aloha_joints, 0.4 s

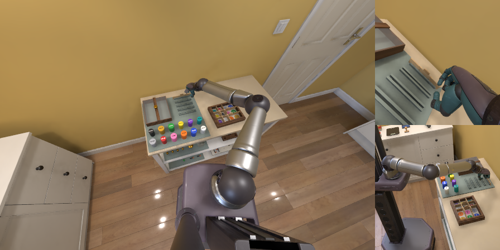R joints 23 86 69 67 -92 31 19, 738 169 77, 8 5 -100, 85 52 10, 8, tips 17 31 106, 18 64 107, 7 43 74, -10 40 66, -21 40 59. Torso joints 741. Base. Camera 11 156 811, 51 2 -86, 4 -100 0
[0.402, 1.508, 1.212, 1.176, -1.606, 0.545, 0.340, 0.08, 0.017, 0.031, 0.106, 0.018, 0.064, 0.107, 0.007, 0.043, 0.074, -0.010, 0.040, 0.066, -0.021, 0.040, 0.059, 0.741, 0.000, 0.000, 0.000]

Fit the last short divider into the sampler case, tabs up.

[0.136, 1.493, 1.101, 0.995, -1.851, 0.646, 0.915, 0.08, 0.017, 0.030, 0.107, 0.018, 0.064, 0.107, 0.007, 0.043, 0.074, -0.010, 0.040, 0.066, -0.021, 0.040, 0.059, 0.742, 0.000, 0.000, 0.000]
